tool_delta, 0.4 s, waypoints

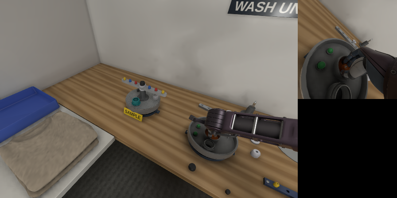R 271 481 352, 4 100 -2, 66 -2 75, 19, tips 13 23 104, 20 57 105, 5 53 103, -8 34 53, -18 33 49. Base. Camera 540, 0 63 78, 100 0 0

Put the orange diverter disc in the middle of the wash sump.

R499504484501500500515t500497500i500503501m501521504r500500502l500500502 B500500500
